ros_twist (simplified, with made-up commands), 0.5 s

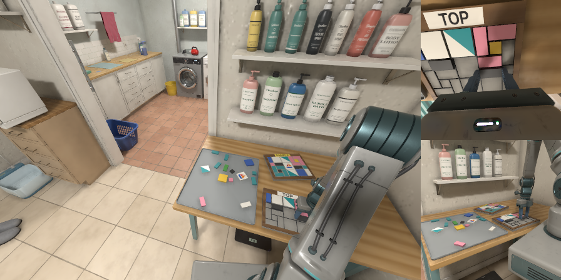R 369 -247 33, 1 0 -100, -22 -98 0, 49. Base. Camera 10 154 749, 78 4 -62, 5 -100 0

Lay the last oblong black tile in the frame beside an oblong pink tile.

twist: {linear: {x: 0.000, y: 0.000, z: -0.006}, angular: {x: 0.00, y: 0.00, z: 0.00}}
gripper: {position: 0.059}
cmd_vel: {linear: {x: 0.000, y: 0.000}, angular: {z: 0.000}}
